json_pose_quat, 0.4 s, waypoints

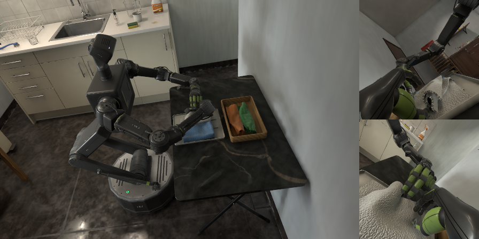R 528 -46 46, 0 26 -97, 1 97 26, 12, tips 15 34 124, 24 60 125, 6 60 126, -10 40 66, -22 39 59. L 469 -14 57, -1 -78 -62, -1 62 -78, 55, tips 15 -12 124, 23 -81 125, 7 -82 125, -10 -41 66, -21 -39 60. Base. Camera 525 -1177 1029, -10 74 -66, 99 0 -15
{"right": {"position": [0.528, -0.046, 0.046], "rotation": [0.001, 0.003, 0.992, 0.130], "gripper": 0.012, "thumb": [0.015, 0.034, 0.124], "index": [0.024, 0.060, 0.125], "middle": [0.006, 0.060, 0.126], "ring": [-0.010, 0.040, 0.066], "little": [-0.022, 0.039, 0.059]}, "left": {"position": [0.469, -0.014, 0.057], "rotation": [0.006, 0.000, -0.901, 0.433], "gripper": 0.055, "thumb": [0.015, -0.012, 0.124], "index": [0.023, -0.081, 0.125], "middle": [0.007, -0.082, 0.125], "ring": [-0.010, -0.041, 0.066], "little": [-0.021, -0.039, 0.060]}, "base": [0.000, 0.000, 0.000]}

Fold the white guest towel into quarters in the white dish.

{"right": {"position": [0.527, -0.045, 0.033], "rotation": [0.002, 0.003, 0.992, 0.130], "gripper": 0.011, "thumb": [0.015, 0.033, 0.124], "middle": [0.006, 0.061, 0.126], "little": [-0.021, 0.039, 0.059]}, "left": {"position": [0.462, -0.015, 0.056], "middle": [0.006, -0.082, 0.125], "ring": [-0.010, -0.041, 0.065], "little": [-0.021, -0.038, 0.060]}}
